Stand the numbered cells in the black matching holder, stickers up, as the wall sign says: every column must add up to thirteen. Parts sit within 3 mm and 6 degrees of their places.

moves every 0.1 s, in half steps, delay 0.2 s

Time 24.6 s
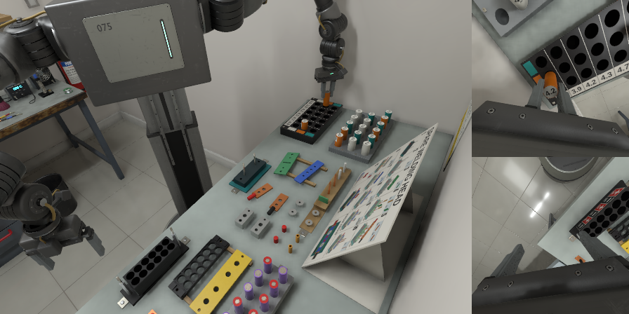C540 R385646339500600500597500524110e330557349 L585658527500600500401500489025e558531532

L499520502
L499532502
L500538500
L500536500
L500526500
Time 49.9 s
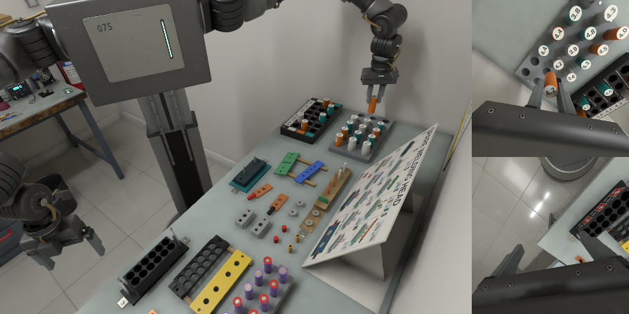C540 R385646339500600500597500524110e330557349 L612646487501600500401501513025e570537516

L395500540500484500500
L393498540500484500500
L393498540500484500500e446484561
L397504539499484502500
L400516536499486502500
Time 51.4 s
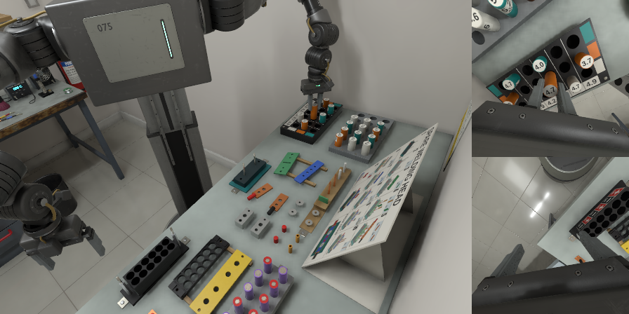C540 R385646339500600500597500524110e330557349 L566658504500600500401500489025e553538538

L501522502
L500532500
L500538500
L500534500
L500526500e504522499
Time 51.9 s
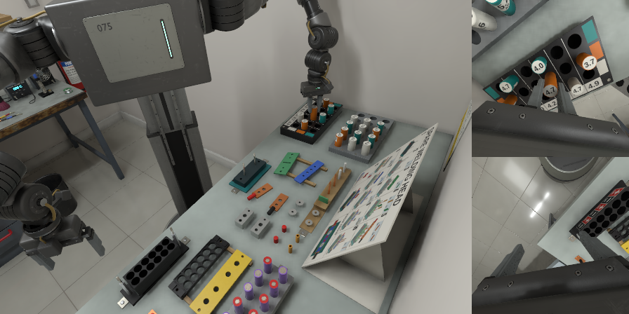C540 R385646339500600500597500524110e330557349 L566663504500600500401500489025e554543537

L500514500
hold
hold
hold
L499506502500500500513
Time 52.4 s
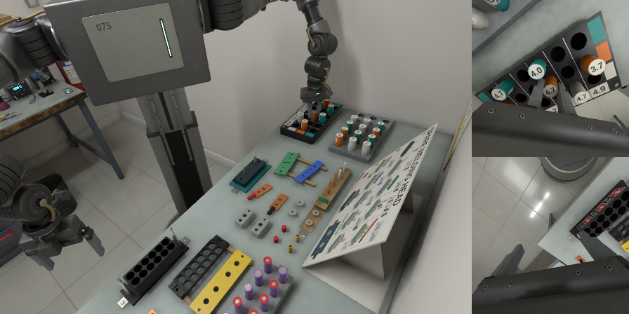C540 R385646339500600500597500524110e330557349 L566667504500600500401500489025e555545537

hold
hold
hold
L500494500
L500470500
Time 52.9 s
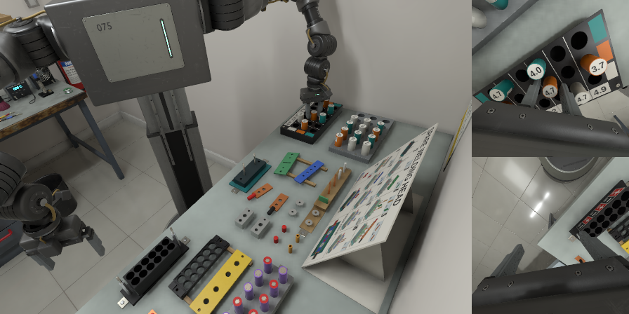C540 R385646339500600500597500524110e330557349 L566667504500600500401500489038e554546537

L504444499
L528432488500506500500e499450498
L557438472500514500500e516460481
L584462458501520502500e538480458
L601486451501524502500e552500442
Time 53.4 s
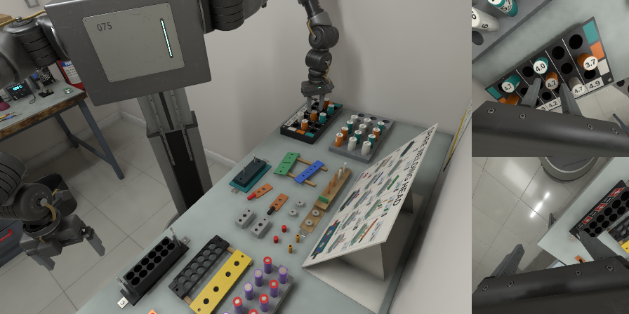C540 R385646339500600500597500524110e330557349 L570657503501600500400501492038e555537536

L608500449500526500500e553512437
L605504452500524500500e552516432
L592518456500522500500e552524425
L575534463499518498500e545530431
L545550477499512498500
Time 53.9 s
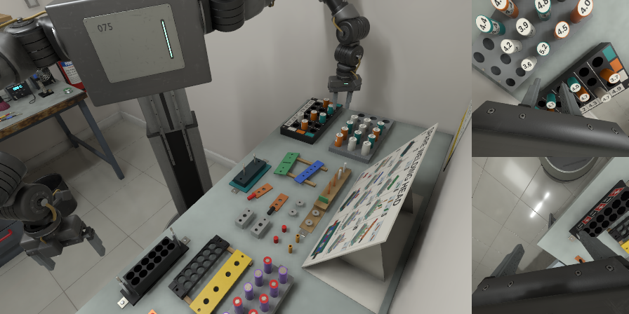C540 R386646339500600500597500524110e330557349 L595654491499600500401499513038e568539520

L519558493
L502548501
L499530502
L499514502
hold
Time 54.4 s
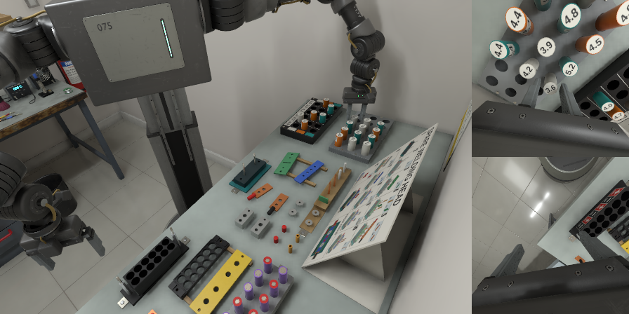C540 R386646339500600500597500524110e330557349 L603666487499600500402499520038e575545509

hold
hold
L500500500500500500462
hold
hold
hold
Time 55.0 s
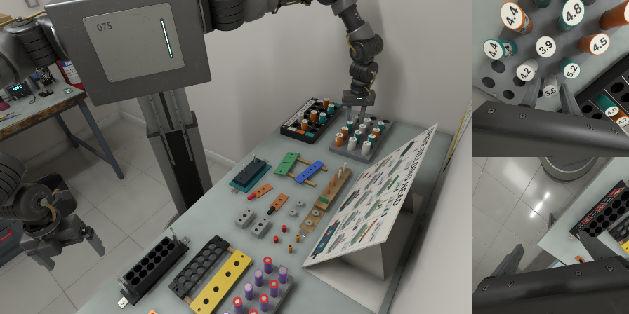C540 R385646339500600500597500524110e330557349 L603667487500600500402500520030e575546508

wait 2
L498488501
L498466501
L497436505
L494406510500498500500
L482404534500494500500
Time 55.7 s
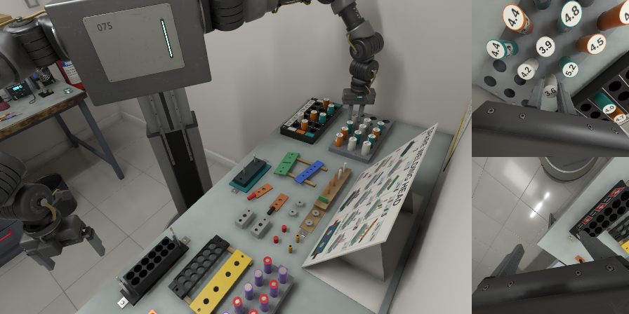C540 R386646339500600500597500524110e330557349 L603663487500600500402500520025e573542513

L464430566500488500500e448458575
L450462591500482500500e439466579
L444484603500480500500e436476576
L443496607501480502500e438482567
L442500605501480502500e435484564
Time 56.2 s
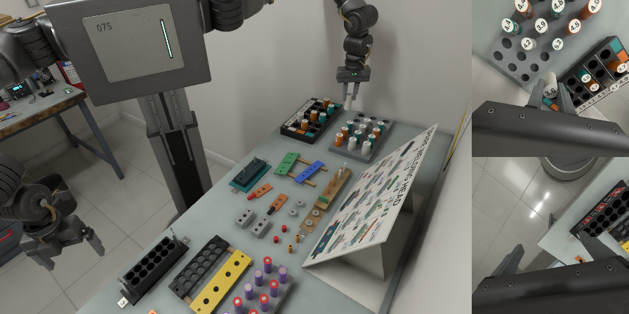C540 R385646339500600500597500524110e330557349 L595646502500600500401500510025e559532531

L442504605500482500500e432488561
L444508603500482500500e433496556
L452524588500484500500e446510544
L470546556500490500500
L487556527
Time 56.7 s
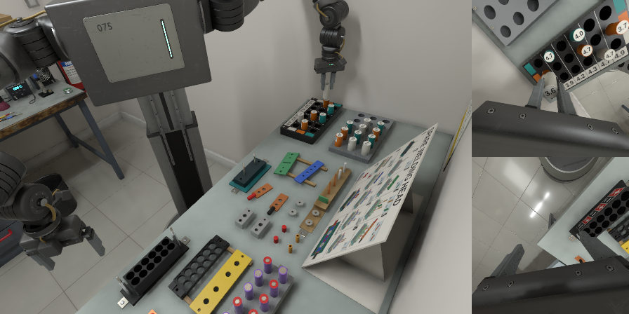C540 R385646339500600500597500524110e330557349 L580647528500600500400500494025e542531546

L498546507502498499500
L502528499
hold
hold
hold
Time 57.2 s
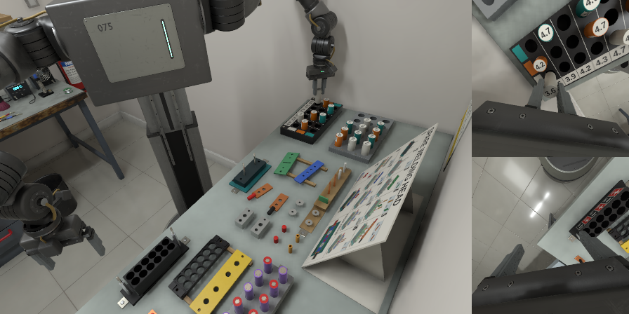C540 R386646339500600500597500524110e330557349 L578658533500600500400500490025e543538546

hold
L499510498
L499522498
L499532498
L500536500
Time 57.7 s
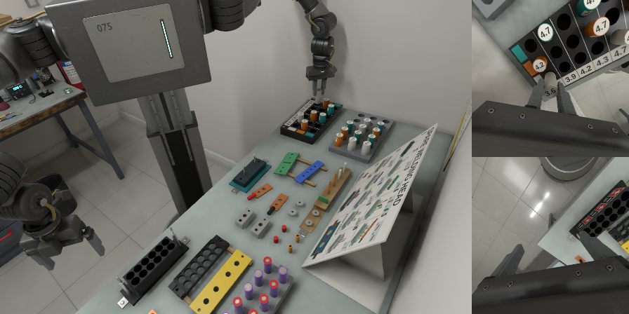C540 R385646339500600500597500524110e330557349 L577659533500600500400500490025e543540546

L500534500
L500526500
L500514500
hold
hold
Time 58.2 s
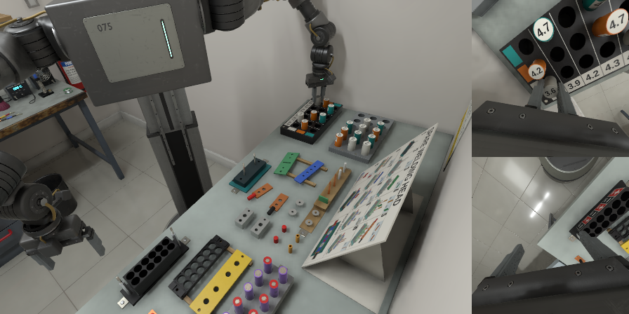C540 R385646339500600500597500524110e330557349 L577667533500600500400500490025e545546545

hold
L500500500500500500513
hold
hold
hold
L500496500
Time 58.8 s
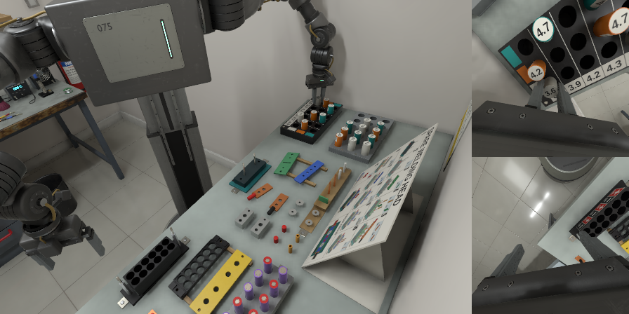C540 R385646339500600500597500524110e330557349 L577667533500600500400500490033e545546545

Re500500500 L498472501e491480507
L501446498e490456507
L516432475e503448495
L533438447e523458479
L550462420e547484460
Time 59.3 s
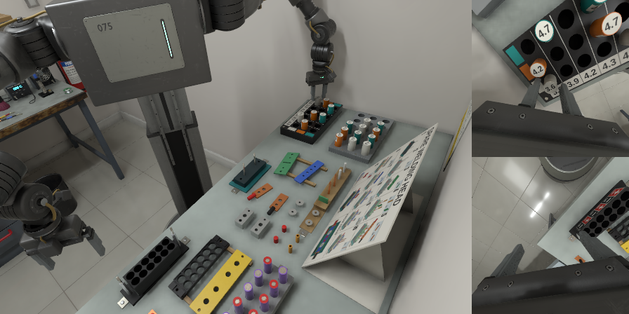C540 R385646339500600500597500524110e330557349 L578660533500600500400500490038e544539546

L561486406499498502500e562504447
L563502399e566518440
L563500399e563522437
L562500402e560522433
L562498402e559520428
